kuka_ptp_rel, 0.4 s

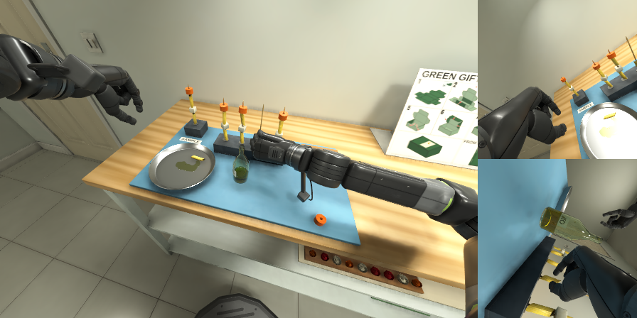R joints 79 62 -74 128 22 -34 -16, 555 -144 87, 95 -5 -31, 6 100 4, 5, tips 15 32 125, 16 60 126, 7 44 72, -10 40 64, -21 39 59. L joints 149 54 -114 119 77 -56 56, 521 172 225, 34 -6 -94, -90 27 -34, 10, tips 15 -29 125, 15 -64 126, 6 -44 74, -10 -40 66, -22 -39 59. Torso joints 182. Base. Head -8 35. Camera 162 -12 407, 71 -11 -70, -14 -99 2

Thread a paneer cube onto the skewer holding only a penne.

R: PTP_REL {A1 6.08, A2 1.68, A3 2.79, A4 7.81, A5 9.74, A6 -17.02, A7 4.08}
R: GRIP(16.2)
R: SET_thumb({thumb_x 0.0, thumb_y -4.9, thumb_z -0.1})
R: SET_index({index_x 0.0, index_y 4.9, index_z 0.0})
R: SET_ring({ring_x 0.0, ring_y 0.0, ring_z 1.2})
R: SET_little({little_x -0.2, little_y 0.0, little_z 1.0})
L: PTP_REL {A1 -0.09, A2 -0.05, A3 -0.03, A4 -0.12, A5 -0.01, A6 0.07, A7 -0.05}
L: GRIP(10.3)
